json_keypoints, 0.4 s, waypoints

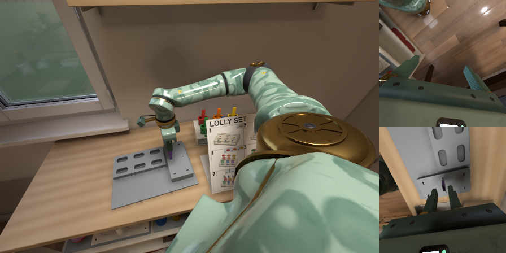R 407 -346 938, 0 0 -100, 80 -60 0, 26. L 323 430 799, 0 0 -100, 0 100 0, 110. Base. Head -54 43. Camera 103 -67 1415, 43 -60 -68, -81 -58 0
{"right": {"points": [406.5, -345.6, 1057.8, 388.5, -331.9, 937.8, 425.2, -359.3, 937.9]}, "left": {"points": [323.2, 430.3, 918.6, 323.1, 495.4, 798.6, 323.2, 365.4, 798.6]}, "base": [0.0, 0.0, 0.000], "head": [-0.946, 0.746]}

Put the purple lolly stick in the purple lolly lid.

{"right": {"points": [407.1, -346.3, 1023.5, 389.2, -332.5, 903.4, 425.8, -360.0, 903.5]}, "left": {"points": [323.3, 430.3, 918.5, 323.2, 495.3, 798.5, 323.3, 365.3, 798.5]}, "head": [-0.945, 0.746]}
